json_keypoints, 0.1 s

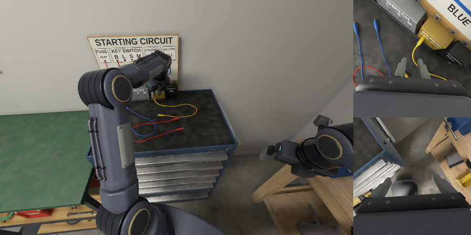R 375 -176 148, 34 0 -94, 0 -100 0, 110. L 569 406 103, 15 31 -94, 90 -43 0, 28. Base. Head 25 45. Camera 46 35 560, 64 30 -71, 43 -90 0
{"right": {"points": [334.5, -175.6, 260.8, 375.2, -110.9, 147.8, 375.6, -240.9, 148.3]}, "left": {"points": [551.6, 369.5, 215.5, 591.0, 396.1, 102.8, 548.0, 416.7, 102.7]}, "base": [0.0, 0.0, 0.000], "head": [0.442, 0.785]}

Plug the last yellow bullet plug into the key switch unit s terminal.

{"right": {"points": [334.6, -175.7, 260.8, 375.2, -110.9, 147.8, 375.8, -240.9, 148.2]}, "left": {"points": [548.2, 344.3, 209.1, 576.4, 382.6, 96.3, 528.9, 387.7, 96.3]}}
